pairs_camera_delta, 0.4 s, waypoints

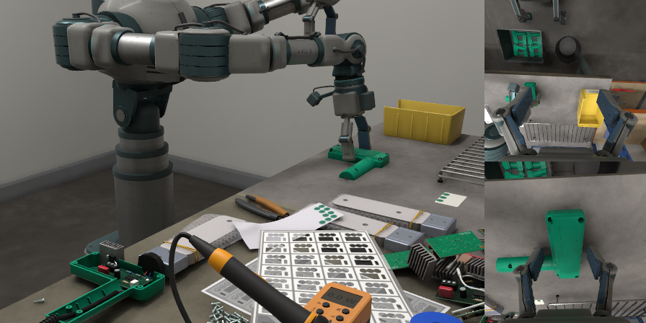R 249 -23 1208, 16 96 22, 59 -27 76, 68. L 190 -302 1358, 1 95 31, 59 -25 77, 96. Base. Camera 375, 0 -95 -31

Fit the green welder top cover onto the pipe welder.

R: position x=+0 y=+0 z=+0 grip=-42 | L: position x=+0 y=+0 z=+0 | base forward=+0 left=+0 turn_left=+0.0
